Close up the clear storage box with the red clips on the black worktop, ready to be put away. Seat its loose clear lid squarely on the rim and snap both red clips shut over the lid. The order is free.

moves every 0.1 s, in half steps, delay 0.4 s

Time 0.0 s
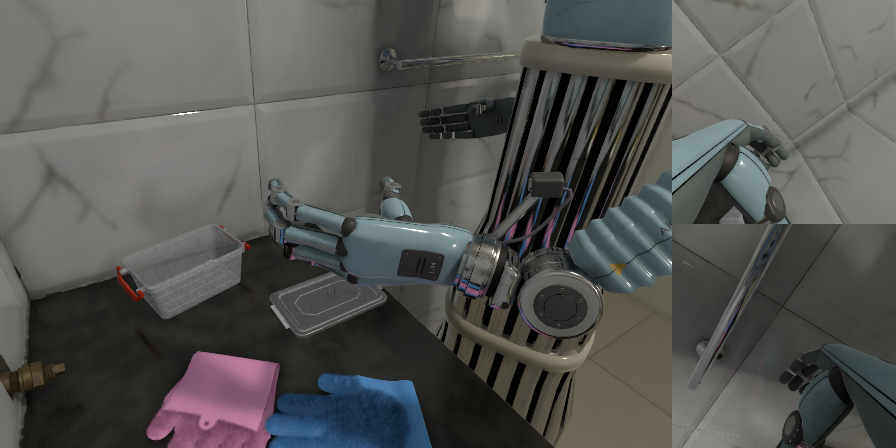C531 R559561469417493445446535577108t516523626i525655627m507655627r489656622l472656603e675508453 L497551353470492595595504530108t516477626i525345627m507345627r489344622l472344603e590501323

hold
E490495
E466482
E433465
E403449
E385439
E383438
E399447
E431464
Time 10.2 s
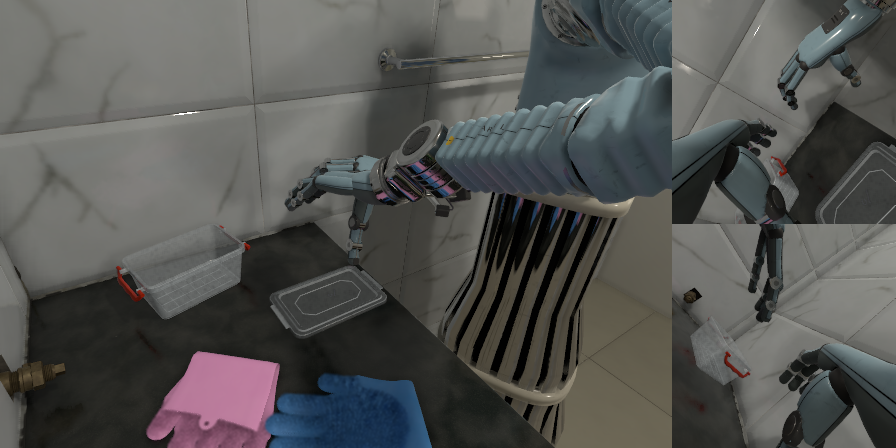C531 R500604440446583516416448484108t516523626i525655627m507655627r489656622l472656603e628583465 L497591388475596485553501415108t516477626i528307603m506304614r485314609l472344603e558515303

R500538500e504540491 L500536500e506542500
R500530500e502540493 L502530501e506536500
R501522502e503534495 L502522501e504528501
R501514502e504520491 L500514500e504520501
Re503506489
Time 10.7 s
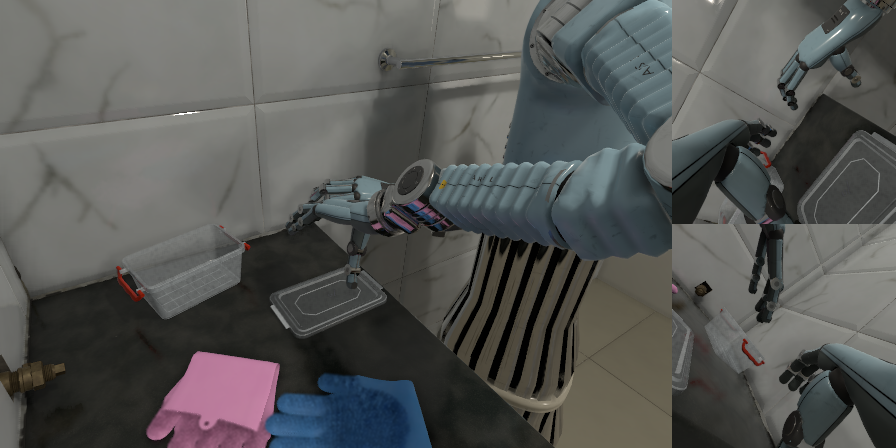C531 R501615440446583516416449484108t516523626i525655627m507655627r489656622l472656603e628595462 L496602388475596485553501415108t516477626i528307603m506304614r485314609l472344603e559527303

hold
hold
hold
hold
L502528506
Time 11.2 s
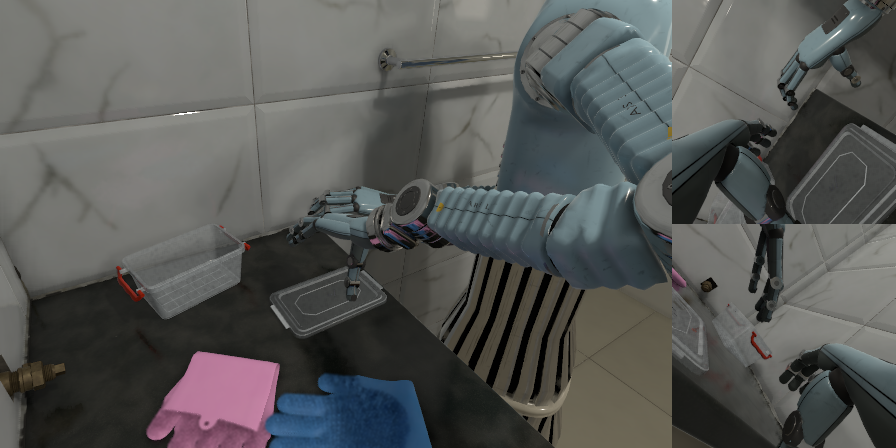C531 R500619440446583516416448484108t516523626i525655627m507655627r489656622l472656603e629600460 L497606388475596485553501415108t516477626i528307603m506304614r485314609l472344603e560531303

L505556511
L505560511
L505548511
L504528507
hold
hold
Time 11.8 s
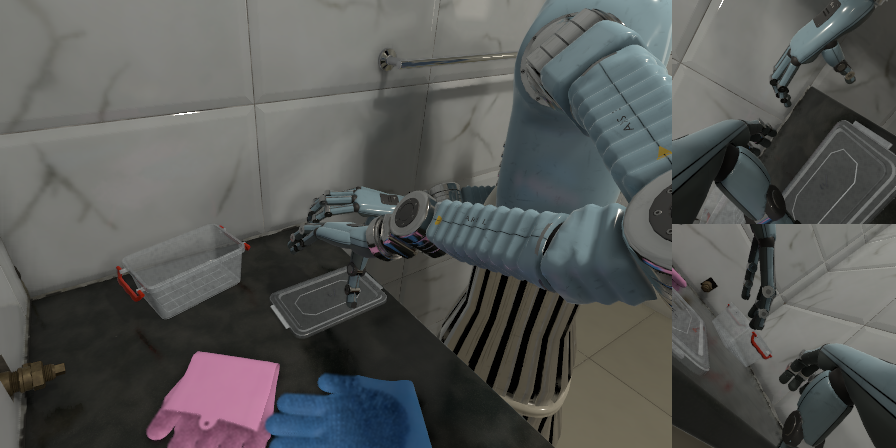C531 R500619440446583516416448484108t516523626i525655627m507655627r489656622l472656603e629600460 L497614390475596485553501415108t516477626i528307603m506304614r485314609l472344603e561541305

hold
L500502500
L500504500
L500506500
L500510500
L501510502
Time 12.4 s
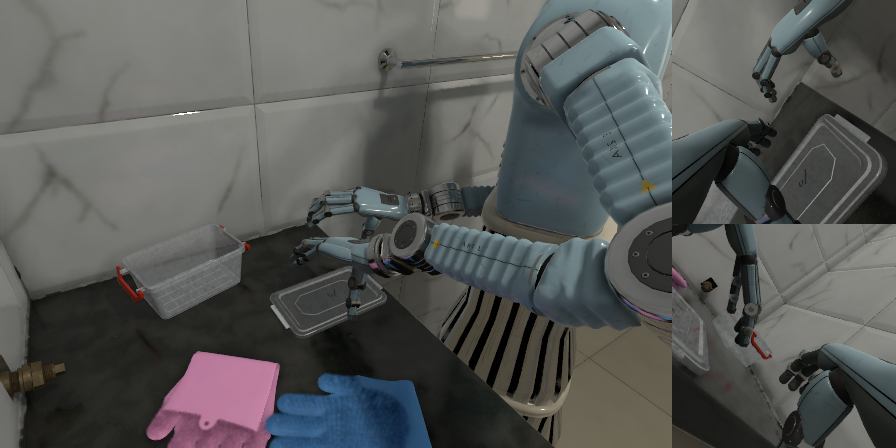C531 R500619440446583516416448484108t516523626i525655627m507655627r489656622l472656603e629600460 L498619391475596485553501415108t516477626i528307603m506304614r485314609l472344603e562545306

L501508502
L500508500
L500508500
L500508500
L502508499
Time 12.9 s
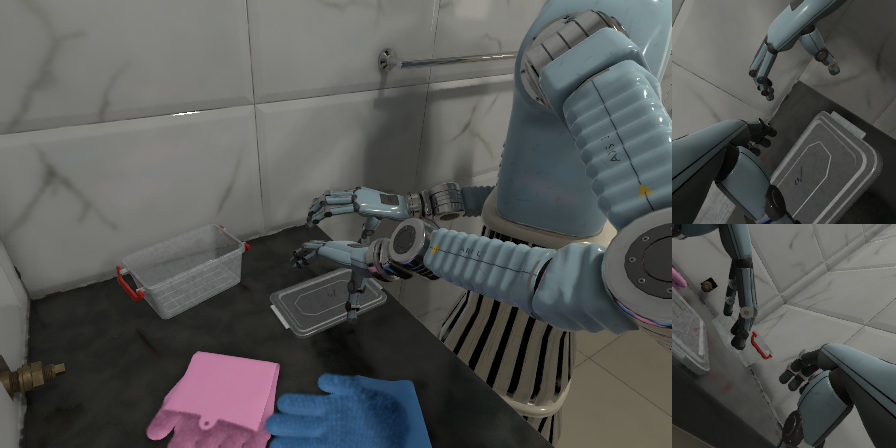C531 R500619440446583516416448484108t516523626i525655627m507655627r489656622l472656603e629600460 L498622391475596485553501415108t516477626i528307603m506304614r485314609l472344603e562547307

L502506499
L500506500
L500510500
L500510500
L499498498
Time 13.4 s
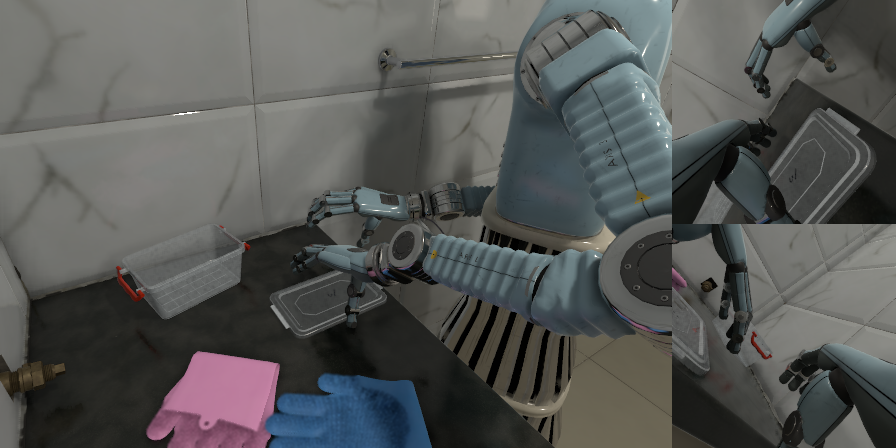C531 R500619440446583516416448484108t516523626i525655627m507655627r489656622l472656603e629600460 L498624391475596485553501415108t516477626i528307603m506304614r485314609l472344603e563548307

hold
hold
hold
hold
hold
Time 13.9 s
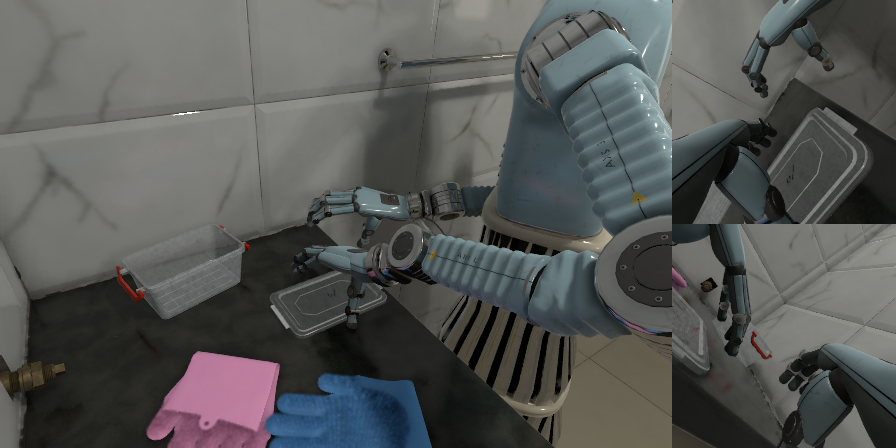C531 R500619440446583516416448484108t516523626i525655627m507655627r489656622l472656603e629600460 L498624391475596484553500415108t516478626i527307603m506304614r485314609l472344603e562548307

L497500505502500501500
L494500510
L493500512
L494502510
L498502507
hold
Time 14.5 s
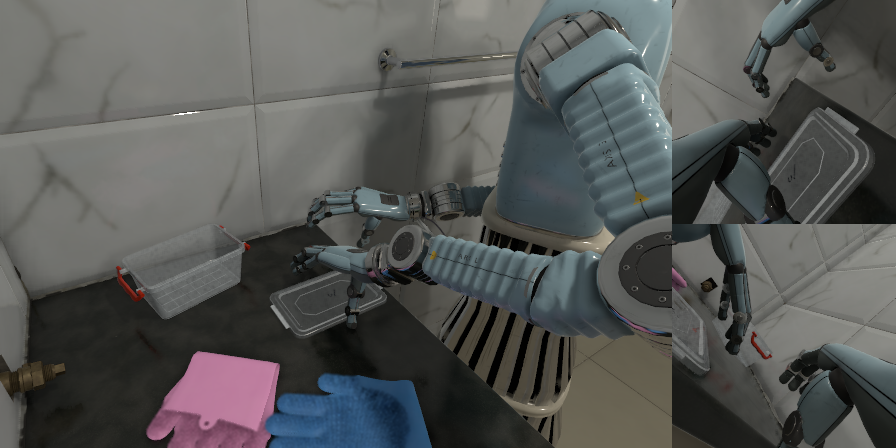C531 R500619440446583516416448484108t516523626i525655627m507655627r489656622l472656603e629600460 L497624392475596485553501415108t516479626i528307603m506304614r485314609l472344603e562549307

hold
Li500505505m500507505r501506505
Li500508508m501509507r502509507
Li500508508m501509507r502509507
Li500508508m501509507r501506504
Li500508507m501510506r501505502
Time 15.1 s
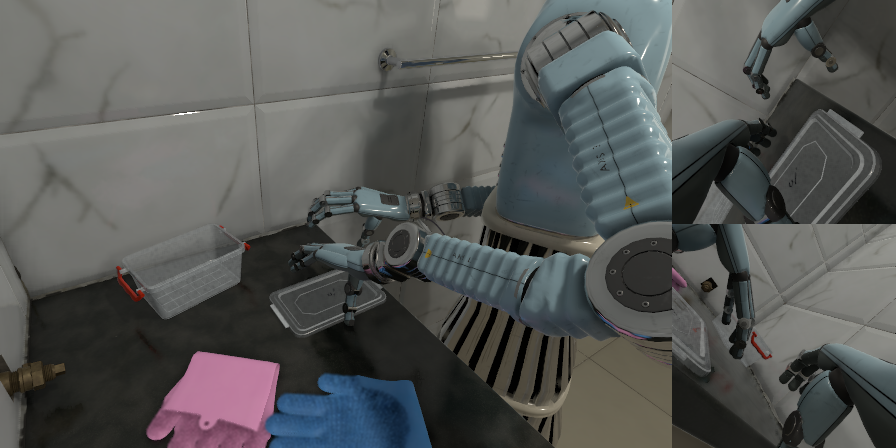C531 R500619440446583516416448484108t516523626i525655627m507655627r489656622l472656603e629600460 L496624393475596485553501415108t516479626i527308603m506304614r485314609l472344603e561550308

Li499508507m500510506r501504502
Li499509507m500508505r500504501
Li499509506m500507503r500504501
Li499507505r500503501
Li500505503m500504501r500504501
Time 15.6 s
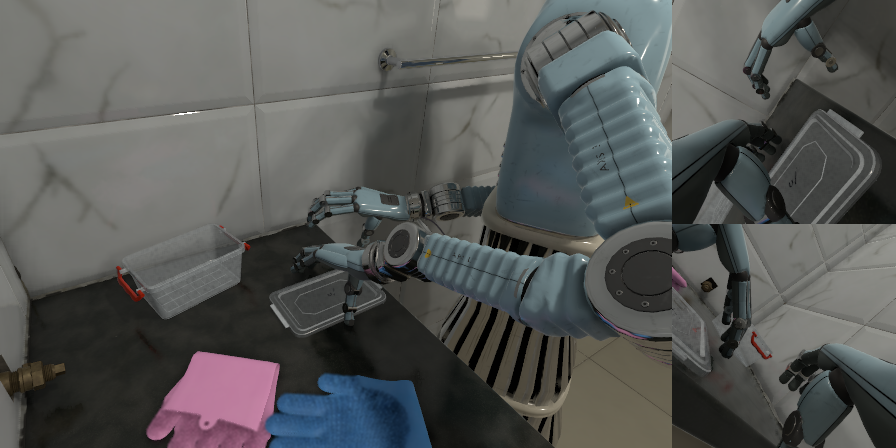C531 R500619440446583516416448484108t516523626i525655627m507655627r489656622l472656603e629600460 L496624393475596485553501415108t516479626i527321616m507320626r487327618l472344603e561550308

Li500504502m500504501r500504501
L500502500m500505501
Li500502501m500503501r500502501
L500502500i500502500
Lm501500500r500501500
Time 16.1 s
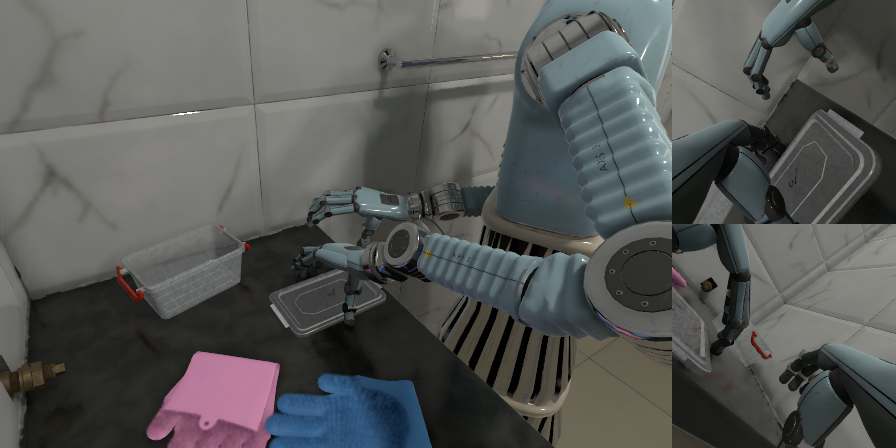C531 R500619440446583516416448484108t516523626i525655627m507655627r489656622l472656603e629600460 L496624393475596486553501415108t516479626i526333625m507330630r488334620l472344603e561550308

hold
Lt501499501i500503501m500499500
Li499504501m500500498
Li500505502m500504501
Li500507503m500504501
Li500510504
Li500509504
hold
Li501506503
Lt501497501
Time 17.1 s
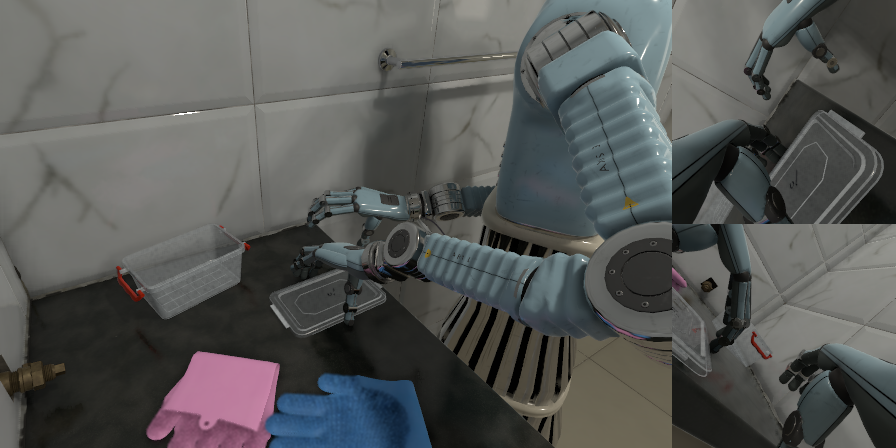C531 R500619440446583516416448484108t516523626i525655627m507655627r489656622l472656603e629600460 L496624394474596486553502415108t516480626i525340626m507335630r488336620l472344603e561550308

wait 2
Lm500503500
Lm500507502
Lm500507502
Lm500507502
Lm500509502
Lm500508502
Lm500506502
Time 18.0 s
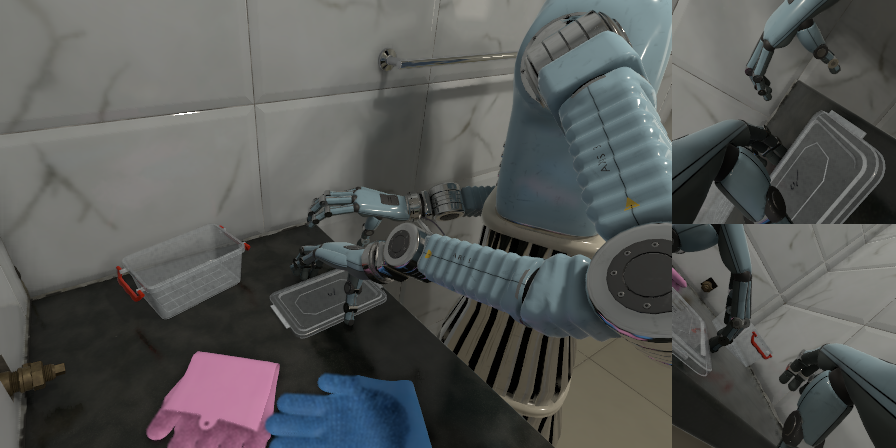C531 R500619440446583516416448484108t516523626i525655627m507655627r489656622l472656603e629600460 L496624394474596487553503415108t516481626i526341627m507341631r488336620l472344603e562550308

Lt500497501
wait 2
L497474497
L489444497498498499500
L466426505498496499500
L444422507499496498500
L428426510500494500500
L420432510500492500500
L417434509501494502500
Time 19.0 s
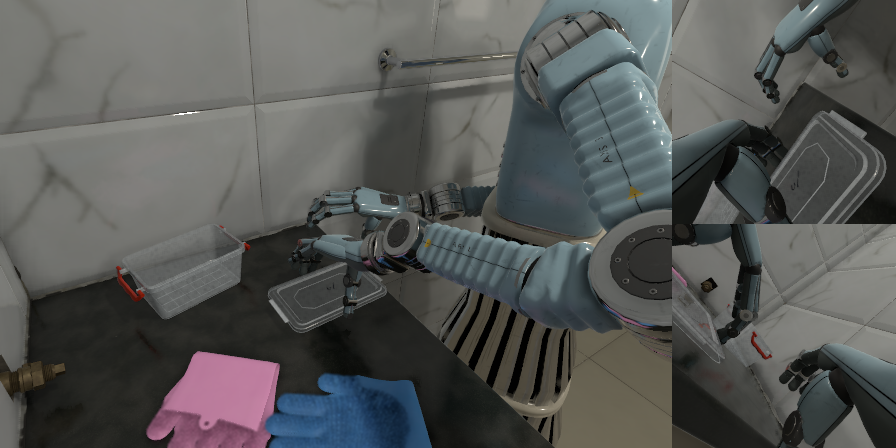C531 R500619440446583516416448484108t516523626i525655627m507655627r489656622l472656603e629600460 L494616393475596486554502416108t516481626i527342627m507342632r488336620l472344603e556543306

L417438509501494502500
L412452510501492502500
L405470510500492500500
L401494509500492500500
L399514510501490502500
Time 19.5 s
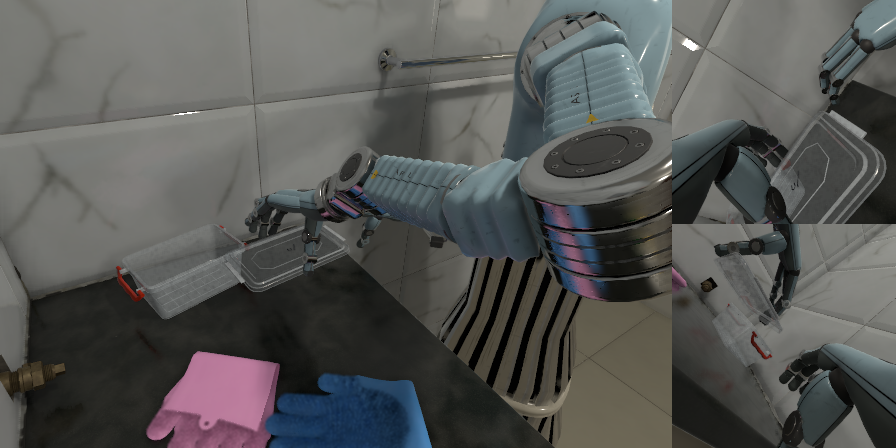C531 R500619440446583516416448484108t516523626i525655627m507655627r489656622l472656603e629600460 L473596396476596484559501419108t516481626i527342627m507342632r488336620l472344603e536526310

L399526510501490502500
L406530512501492502500
L427526512
L451518510499496502500
L476510505
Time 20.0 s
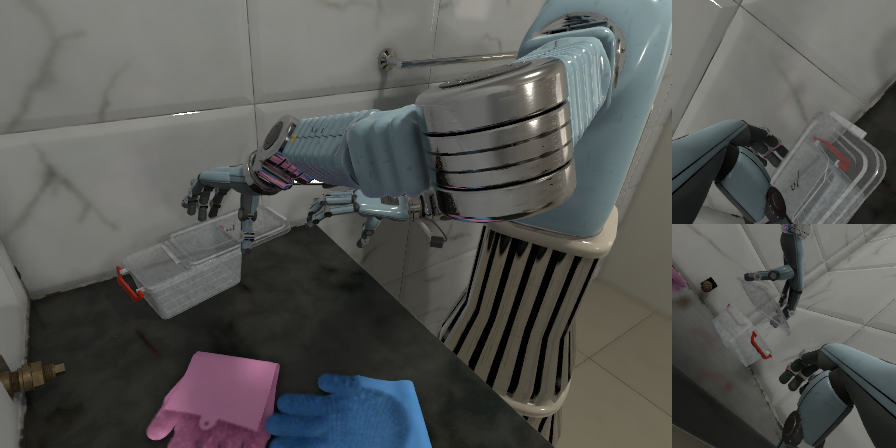C531 R500619440446583516416448484108t516523626i525655627m507655627r489656622l472656603e629600460 L446593398478596482566501425108t516481626i527342627m507342632r488336620l472344603e520528320

L494506502
hold
hold
hold
hold
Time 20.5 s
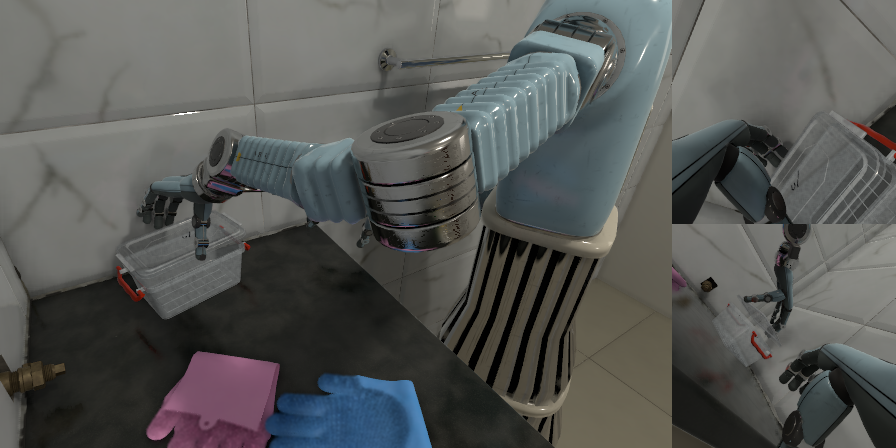C531 R500619440446583516416448484108t516523626i525655627m507655627r489656622l472656603e629600460 L431598400479596480569501428108t516481626i527342627m507342632r488336620l472344603e514535326

L503516503501500502500
L504528505501500504500
L503520503
hold
hold
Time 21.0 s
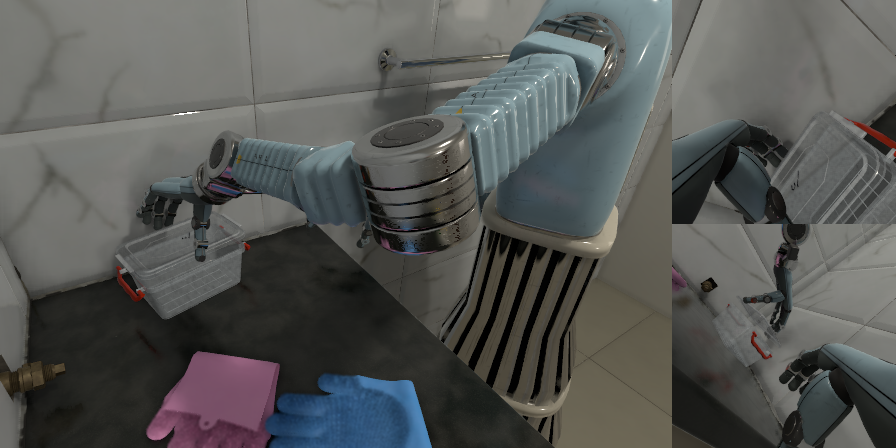C531 R500619440446583516416448484108t516523626i525655627m507655627r489656622l472656603e629600460 L431599400478596481569502428108t516481626i527342627m507342632r488336620l472344603e514537326

L500500500
L500500500
L498500501501502498500
L494500502500502492500
L492502500499500490500
L494504500
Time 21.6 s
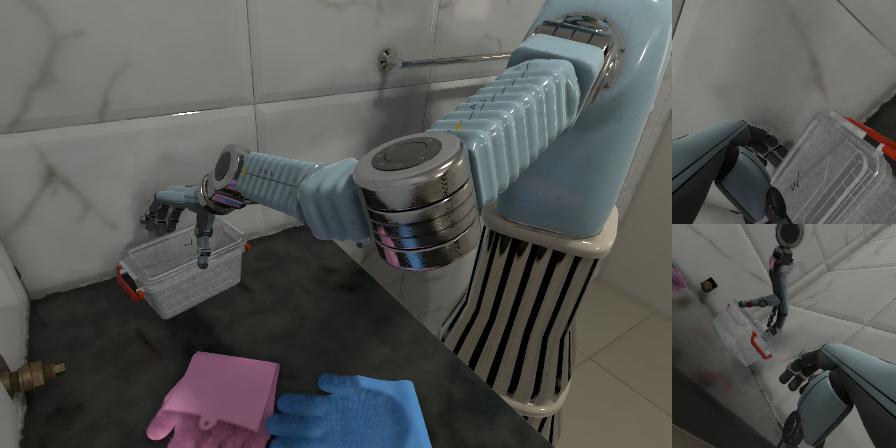C531 R500619440446583516416448484108t516523626i525655627m507655627r489656622l472656603e629600460 L431602400477595481569503428108t516481626i527342627m507342632r488336620l472344603e515540326

L502506499
L508502500
L511500501
L506502500501500504500
L502506499502500506500
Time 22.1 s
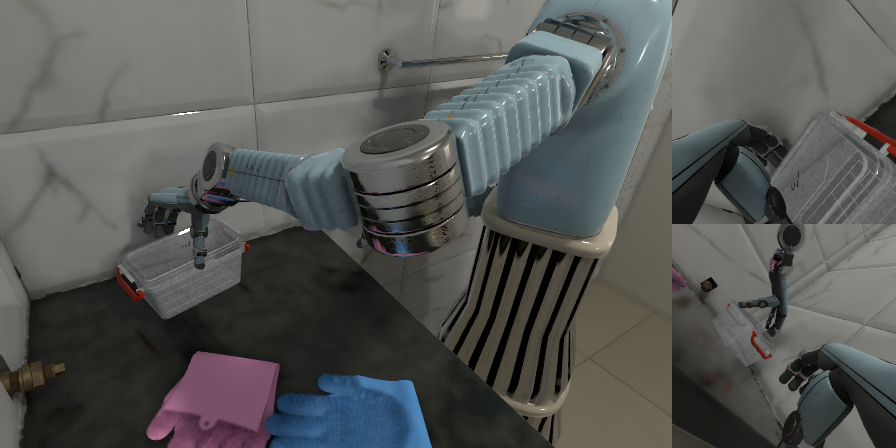C531 R500619440446583516416448484108t516523626i525655627m507655627r489656622l472656603e629600460 L430603400482597481569499427108t516481626i527342627m507342632r488336620l472344603e512538328

L502508499500500506500
L502506499500500506500
L502506499501500504500
L500506500
L500508500
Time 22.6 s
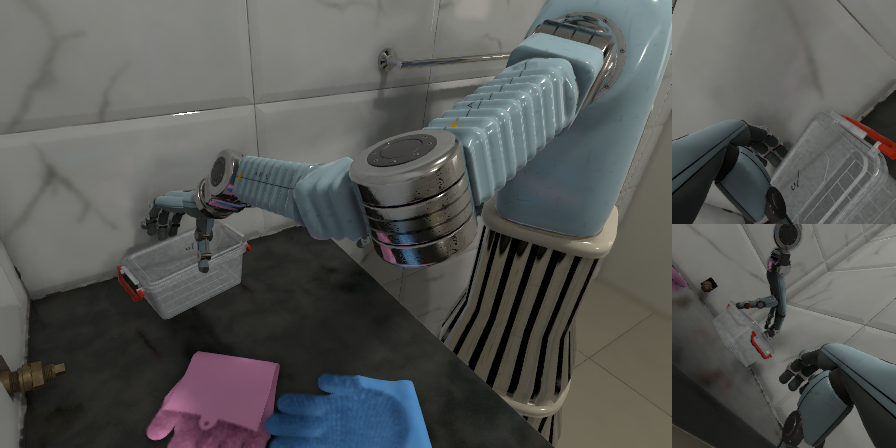C531 R500619440446583516416448484108t516523626i525655627m507655627r489656622l472656603e629600460 L431604400478596482569502427108t516481626i527342627m507342632r488336620l472344603e514540327

hold
L500500500
hold
hold
hold
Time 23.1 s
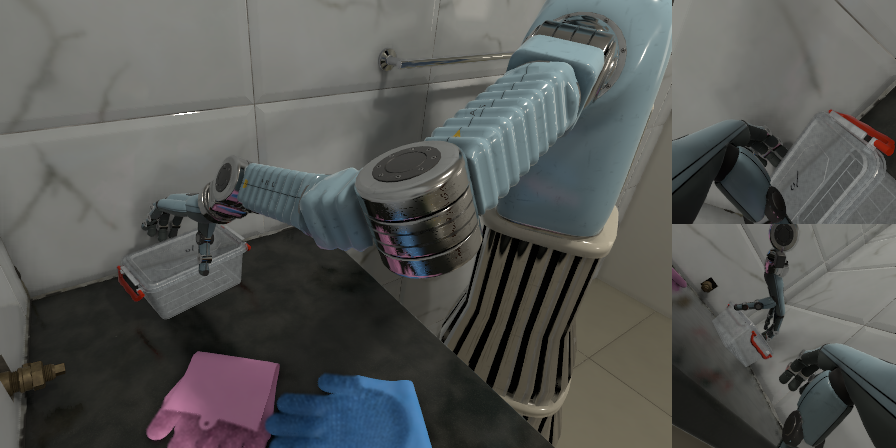C531 R501619440446583516416448484108t516523626i525655627m507655627r489656622l472656603e629600460 L431605400476596482569504427108t516481626i526342627m507342632r488336620l472344603e515542327

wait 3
Rt509506502i500505498m500502500
Rt539530499i501514493m500516498r499506499l499501499
Rt560561481i503537475m499538489r497523492l496505496
Rt550583454i503537471m498548477r495535483l490513486
Rt507586438i502526476m498539472r493538471l486518477
Rt488573446i501510487m499520480r495522479l489513482
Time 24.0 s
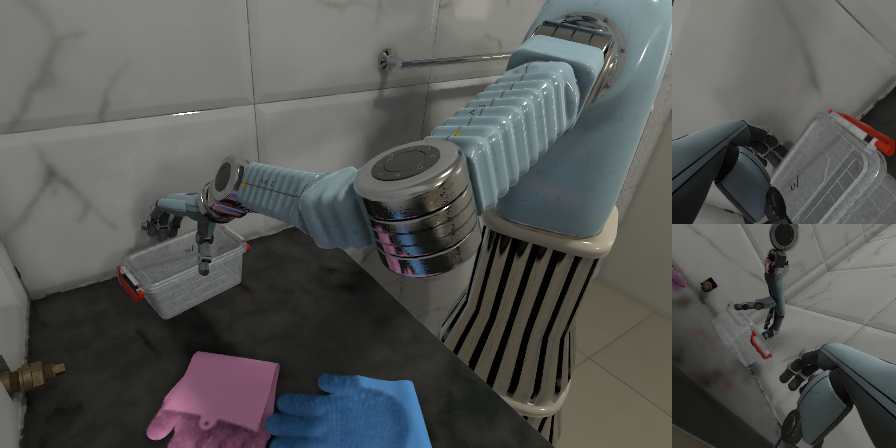C531 R500619440446583516416448484108t531532629i525661625m507661627r488657622l472656603e629600460 L431605400477596482569503427108t516481626i526342627m507342632r488336620l472344603e515542327

Rt480532475i501507489m500508490r497510487l493508487
R498498494t487508496i501502497m500499502l497503495 L502500491
R504498505t494498509i502493510m500458534r501486516l498500500 L505500503
R502500506t488492516i503477528m500386534r505420541l505462531 L500502508
Rt481487519i503472530m501360476r509367506l517407525 L497502505
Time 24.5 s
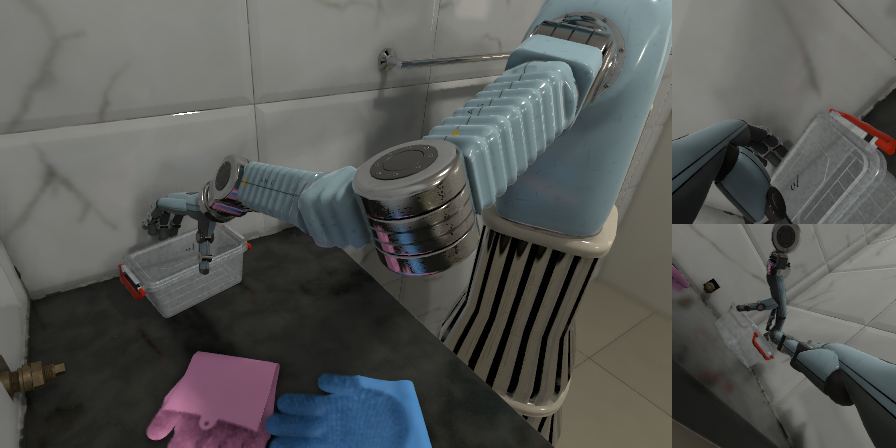C531 R500619439446583516416449482056t567636563i529701592m505714597r481702593l458673583e629600462 L431605399477596483569504428108t516481626i527342627m507342632r488336620l472344603e515542326

R501500502t478487514i502479520m502403439r508381455l521392479
Rt483492505m501465448r505441438l512428448
Rt491495501i499492506l506479456
Rt496497501m500499492r500498490l503499481
Ri495502498m500500493r500500493l501501493
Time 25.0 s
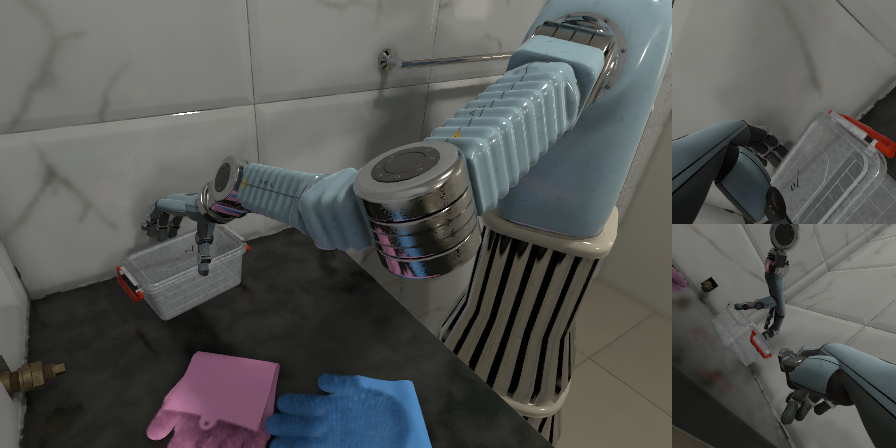C531 R500619440446583516416449484000t544625584i533675621m506567592r489570604l471579604e629600460 L431605400477596482569503427108t516481626i527342627m507342632r488336620l472344603e515542327

Ri494508494m500500495
Ri496510493
Ri499510492 L501500498
Ri500509492
Ri500509492
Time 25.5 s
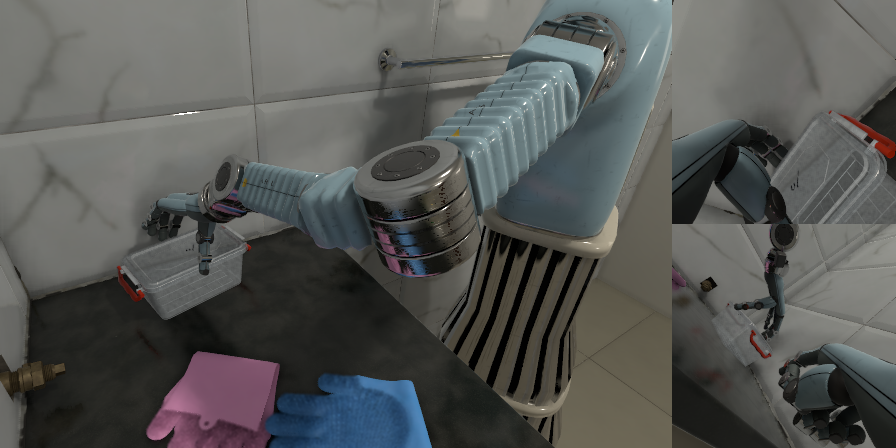C531 R500619440446583516416448484000t535619586i528672623m506563569r491558565l478558557e629600460 L431605401477596482568503427108t516481626i527342627m507342632r488336620l472344603e515542327

Ri501509491
Ri501508492
Ri501506493
Ri500505494
Ri500503495
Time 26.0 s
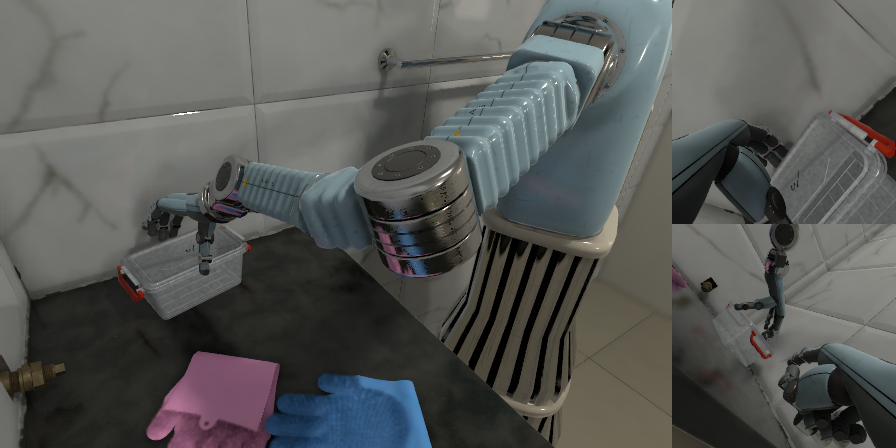C531 R500619440446583516416448484000t535619586i527688610m506562569r491558564l478558557e629600460 L431605400477596482569503427108t516481626i527342627m507342632r488336620l472344603e515542327

Ri500503495
Ri501504494
Ri501506491
Ri501506491e495500520
Ri501505492e486500547
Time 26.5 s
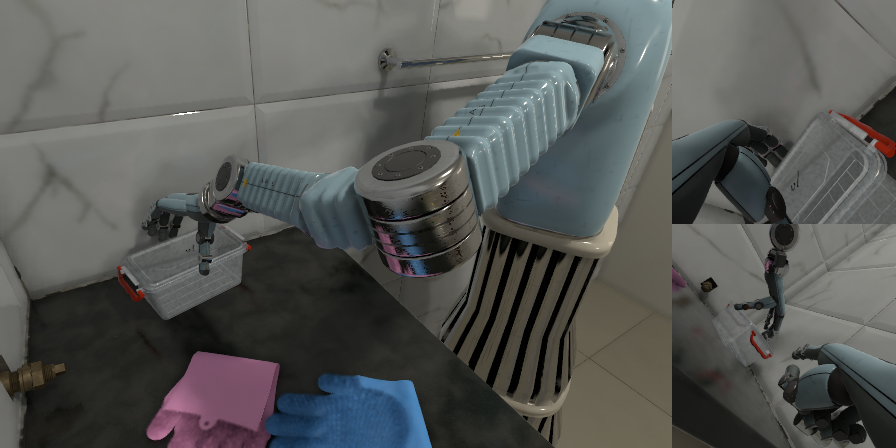C531 R500619440446583516416448484000t535619586i528696600m506562569r491558564l478558557e629600460 L431605400477596482569503427108t516481626i527342627m507342632r488336620l472344603e515542327

Re479500566
Ri500501497e470496577
Re461490582
Re453484584
Re444478582
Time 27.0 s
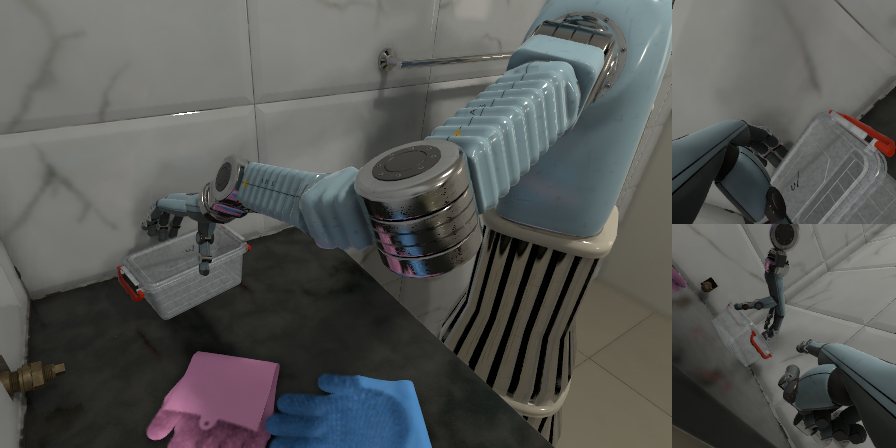C531 R500619440446583516416448484000t535619586i529704588m506562569r491558564l478558557e626600469 L431605400477596482569503427108t516481626i527342627m507342632r488336620l472344603e515542326

Re437472578
Re431466571
Re425460565
Re420454556
Re417450546
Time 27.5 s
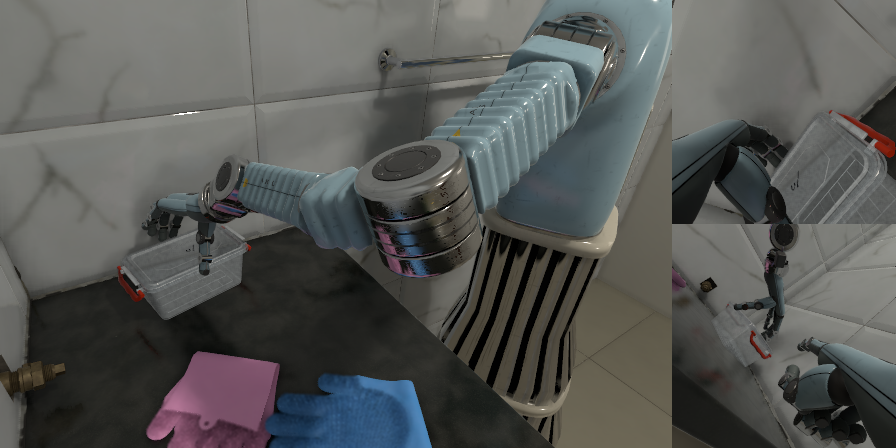C531 R500619440446583516416448484000t535619586i529704587m506562569r491558564l478558557e613595491 L431605400477596482569503427108t516481626i527342627m507342632r488336620l472344603e515542327

Re417448536
Re414444526
Re413440516
R498500501500500500500
hold
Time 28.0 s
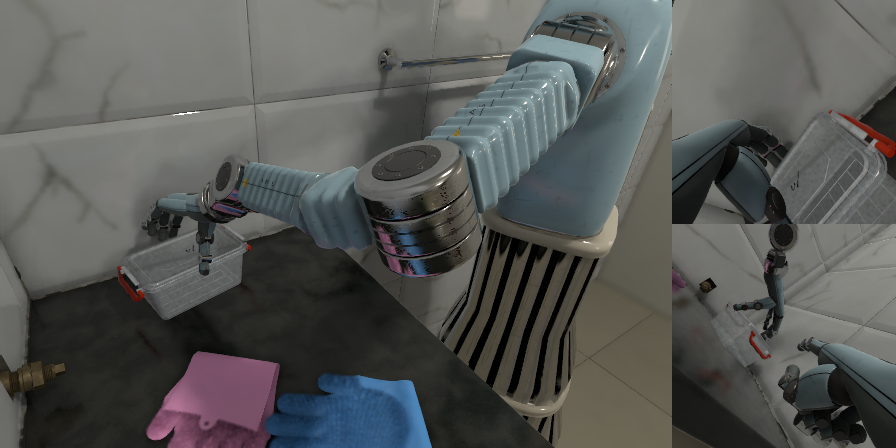C531 R500619440446582516416448484000t535619586i529704587m506562569r491558564l478558557e591582505 L431605400477596482569503427108t516481626i527342627m507342632r488336620l472344603e515542327

hold
R502498499 L501500502
R502500499
hold
R484506494501504496500 L500500500
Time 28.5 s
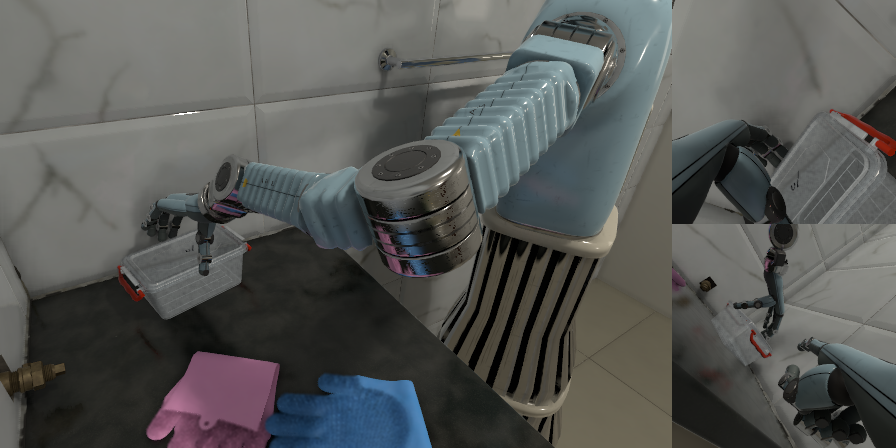C531 R501620440446583516416448484000t535619586i529704587m506562569r491558564l478558557e587580506 L431605400477596482569503428108t516481626i527342627m507342632r488336620l472344603e515542326

R459514487504510491500e463506465
R442520473504512484500e447506444
R438520457500512477500e443504431
R461512442492506473500e454500440 L502500499
R492500436486496473500
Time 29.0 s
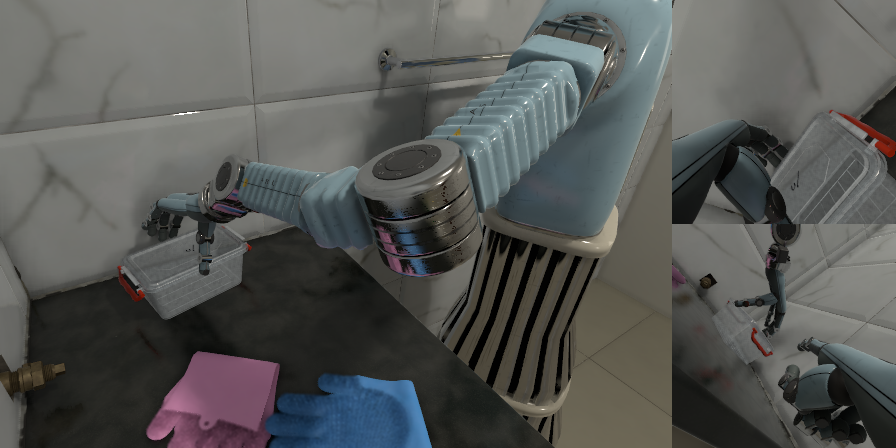C531 R497621439449584518414451487000t535619586i529704587m506562569r491558564l478558557e584581502 L431605400477596482569503427108t516481626i527342627m507342632r488336620l472344603e515542327

R511494435480492472500
R517494435478494473500
R510498441481504476500
R500504450486518481500e483508438
R495508460491528484500e478502429 L500500500
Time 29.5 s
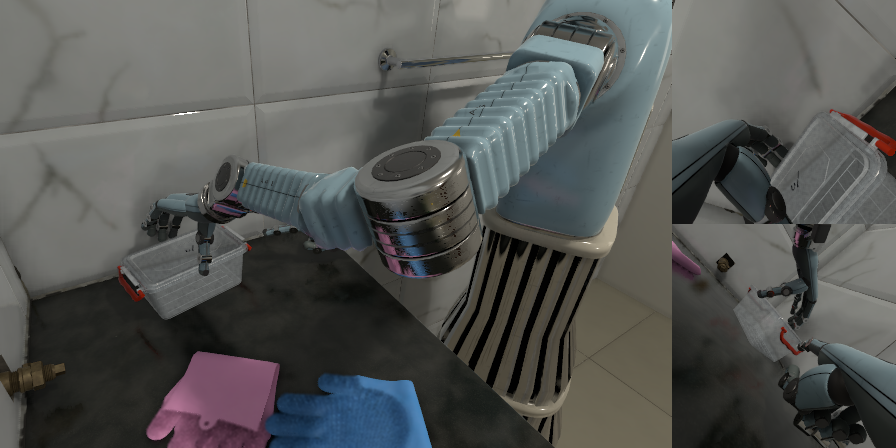C531 R490625423472595511404473492000t535619586i529704587m506562569r491558564l478558557e573581489 L431605400477596482569503427108t516481626i527342627m507342632r488336620l472344603e515542326

R493510467494530485500e472492429
R493508475497526488500e471486442
R496504485498518492500e478486460
R498502492499510496500e488490479
hold
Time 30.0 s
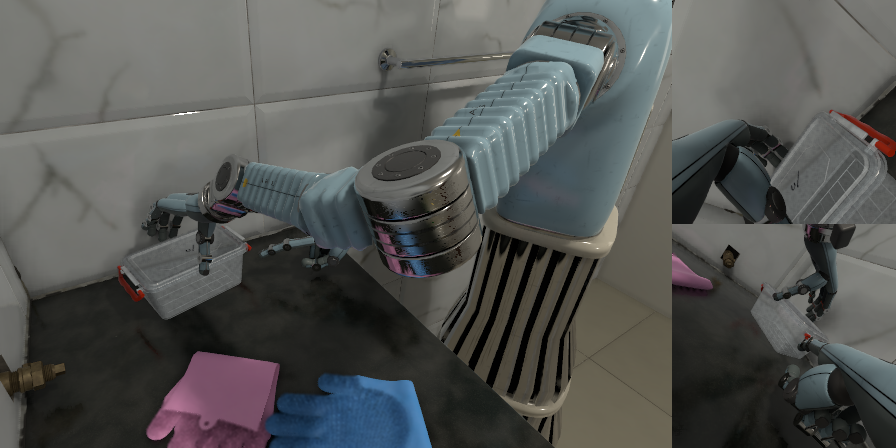C531 R491626410491600502401491512000t535619586i529704587m506562569r491558564l478558557e568581473 L431605400477596482569503427108t516481626i527342627m507342632r488336620l472344603e515542327

R500500500
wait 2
R490500503e492492500
R474504505e477478500
R466506505e469470500
R463504508e469468500
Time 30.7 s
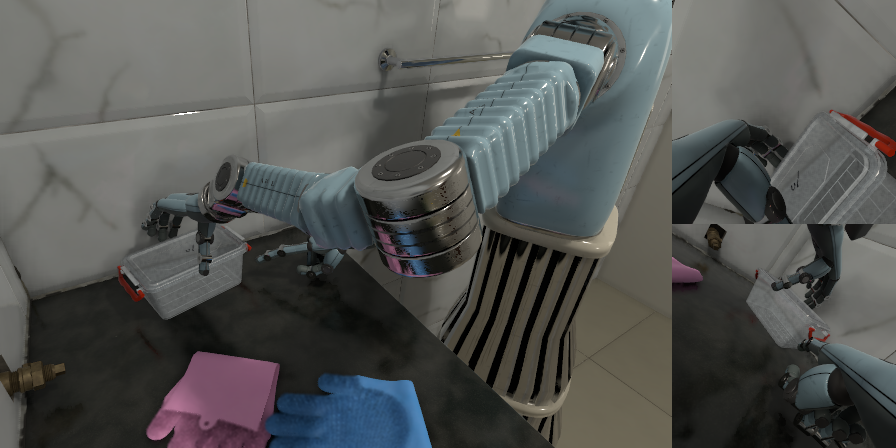C531 R490627407495600502402495521000t535619586i529704587m506562569r491558564l478558557e564579467 L431605400477596482569503427108t516481626i527342627m507342632r488336620l472344603e515542327

R473498508e476476503
R491488505e487488506
R506484507i500500501
R509486510i500498504
R511488511i500498504
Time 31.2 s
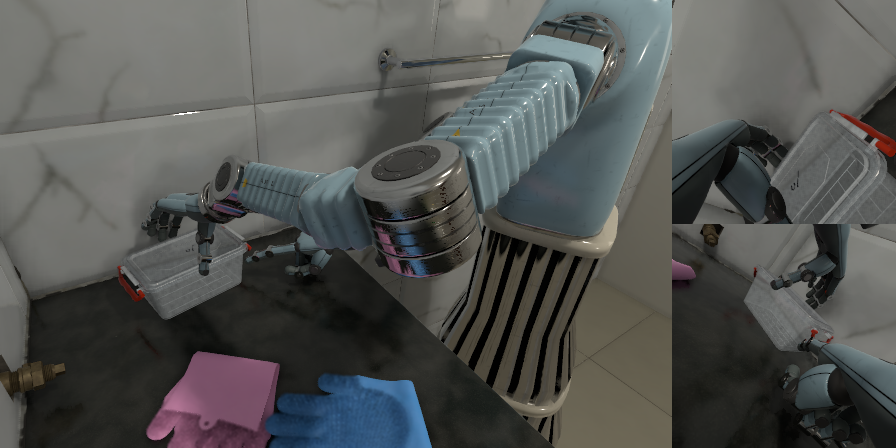C531 R483628409495600502402495521000t535619586i529704587m506562569r491558564l478558557e557572467 L431605400477596482569503427108t516481626i527342627m507342632r488336620l472344603e515542326

R513490511i500500501
R511490511i500502498
R510488512i500502497
R510484512i500502495e496492516
R505482511i500502495e490484517
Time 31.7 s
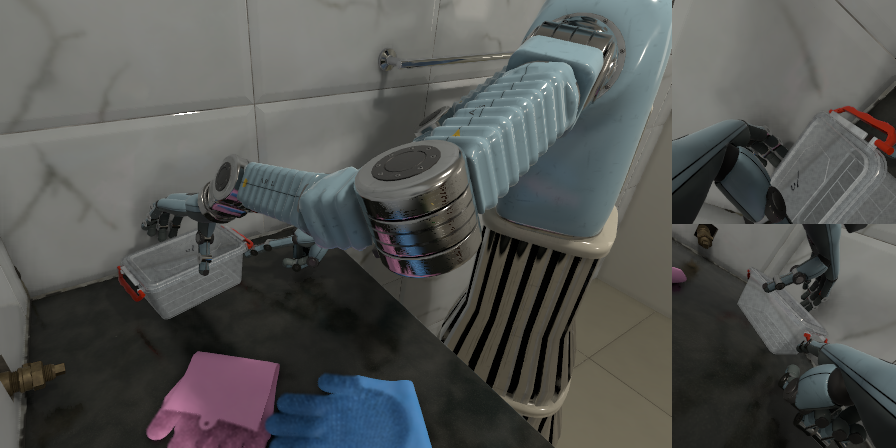C531 R484625411495600501402495521000t535619586i529702591m506562569r491558564l478558557e558572471 L431605400477596482569503427108t516481626i527342627m507342632r488336620l472344603e515542326

R501480510i500503495e487480514
R496480509i500503495e485478513
R492480508i501502495e484478509
R489480505i501502495e483476505
R488484501i501502495e484476500
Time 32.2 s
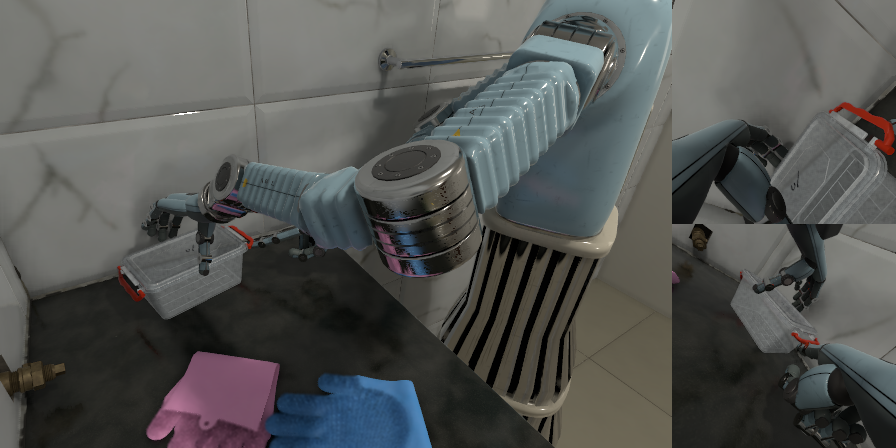C531 R486621414495600501402495521000t535619586i529703589m506562569r491558564l478558557e556569476 L431605400477596482569503427108t516481626i527342627m507342632r488336620l472344603e515542327

R487490499i500502495e485480498
R491494498i500502495e489486497
Ri501502495
Ri503502495
Ri505502495
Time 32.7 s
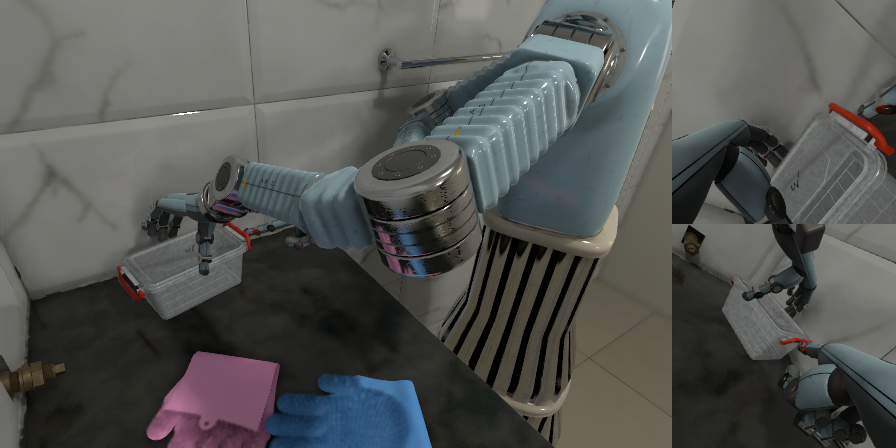C531 R484616415495600502402495521000t535619586i529705587m506562569r491558564l478558557e552563477 L431605400477596482569503427108t516481626i527342627m507342632r488336620l472344603e515542327

Ri506502496 Lt500499500i500498499m500498500
Ri506502496 Lt501500500i501491495m500491497
Li501491495m499490496
Ri503502495 Li501491495m499490496
Ri498502495 Lt499500500i500493496m500493497
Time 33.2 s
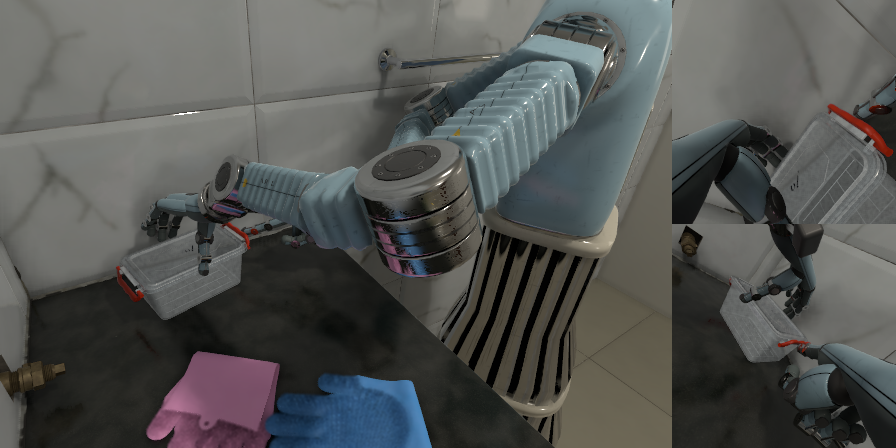C531 R483616415495600501403495522000t535619586i529703590m506562569r491558564l478558557e551562477 L431605400477596482569503427108t516481625i526341627m507341632r488336620l472344603e515542327

Ri497503495 Lt499500500m500494498
Ri497503495 Lm500497498
Li499500499
Ri499502496 Li499500500
Ri500500499
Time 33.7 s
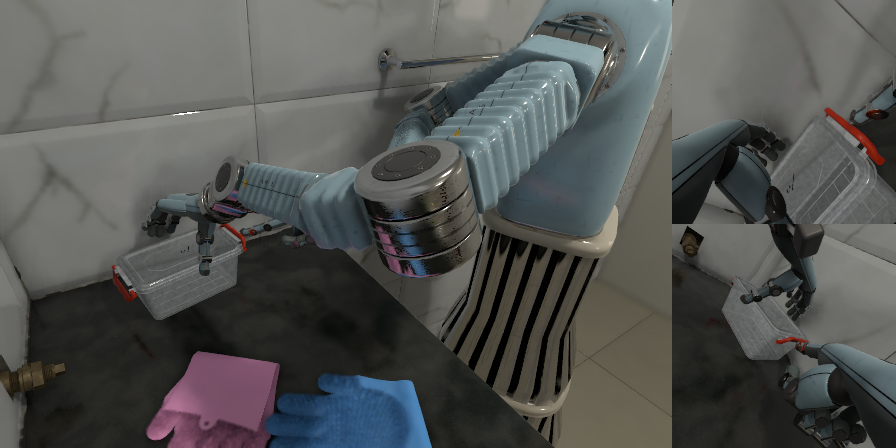C531 R483616415495600501402495521000t535619586i531704587m506562569r491558564l478558557e551562477 L431605400477596482569503427108t516481626i527328620m506327627r488336620l472344603e515542327

hold
Ri500499502
Ri499498504
hold
L502498499m500500499
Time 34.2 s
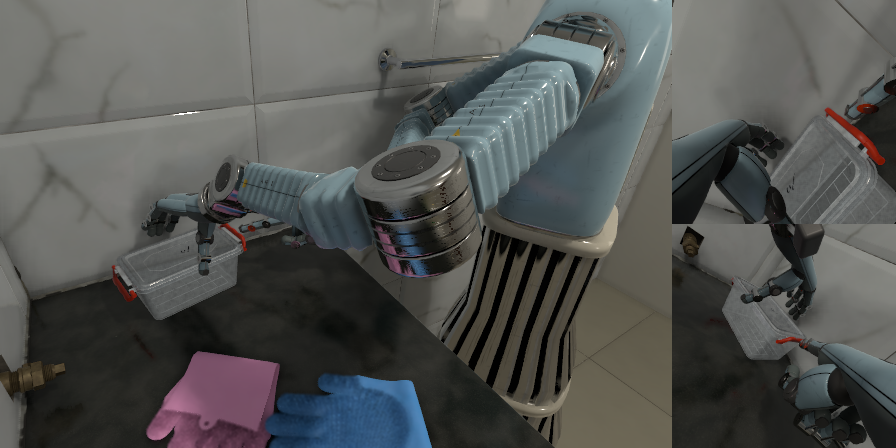C531 R483616415495600502402495521000t535619586i530706583m506562569r491558564l478558557e551562477 L431605400477596482569503427108t516481626i526328620m506326625r488336620l472344603e515542327

L501496498
L501478496
L500454492501500502500
R502500501500502506500 L492454465507500502500
R504500505498502515500 L481474426514498504500
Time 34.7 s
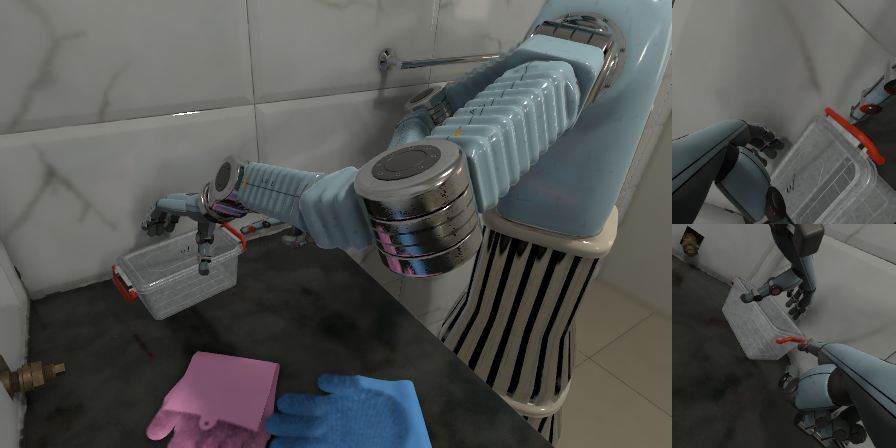C531 R483616415495600502402495521000t535619586i529705587m506562569r491558564l478558557e551562477 L431605400477596482569503427108t516481626i526328620m506326625r488336620l472344603e515541326

R502492499500504515500 L473488404519498507500
R498482492505508509500 L471498398519498509500
R485482483500506508500 L469500397517498510500
R472488475491500507500 L468498395517498510500
R464494469488496503500 L473496396519498507500
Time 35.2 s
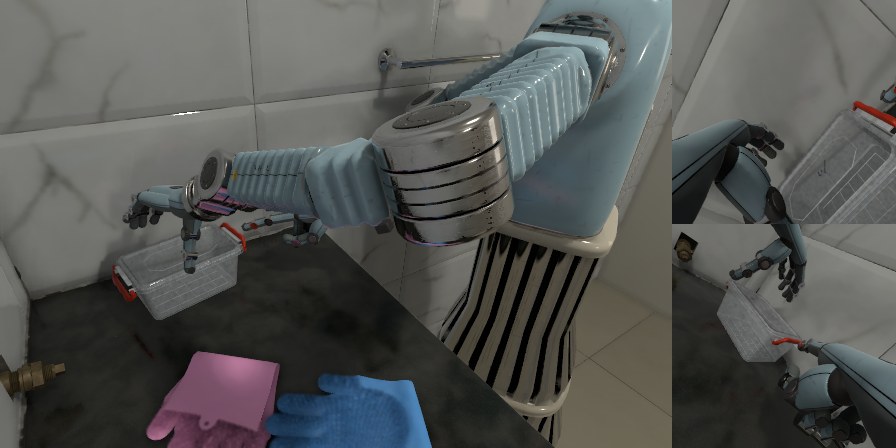C531 R483615415488599501403488523000t535619586i529705587m506562569r491558564l478558557e552564477 L427596386473596491569512428108t516481626i526328620m506326624r488336620l472344603e519527320

R463496465489494499500e483480478 L481508397515498502500
R462496461490492494500e474464474 L504522418506502492500
R461496463492492492500e479468471 L533538449492508479500
R470506475493494496500e491486476 L549544467484510471500
R484522488494496502500 L555544474483510468500
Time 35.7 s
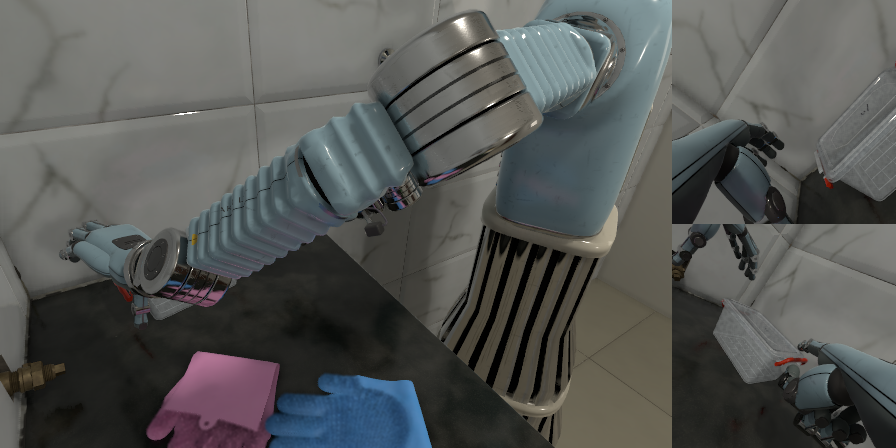C531 R475612408484599496404486524000t535619586i529705587m506562569r491558564l478558557e550562470 L419596358466594507568530433108t516481626i526328620m506326624r488336620l472344603e517520322

R495520495497498497500 L557546474483512468500
R502502499498500484500e491484498 L555546474483512469500
R504494499498500484500e485472500 L546538479486508473500
R502500501500500492500 L535528486490506480500
Ri501500500 L520516490495504489500
